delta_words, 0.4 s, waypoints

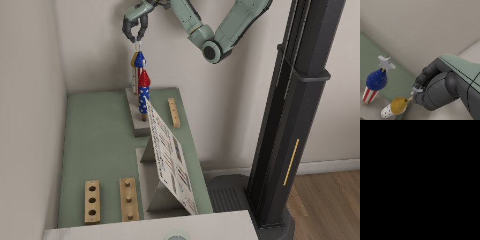R -146 851 1615, -2 100 0, -97 -2 -25, 4, tips 19 46 148, 31 69 150, 8 68 149, -13 52 68. Base. Camera 1195, 3 63 78, 100 -5 0

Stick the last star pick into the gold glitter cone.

R right 4 down 6 near 1 tipnear 1 ccw 3 tipleft 3 close 4t501510497i499496499m500494497r500500500 B500500500
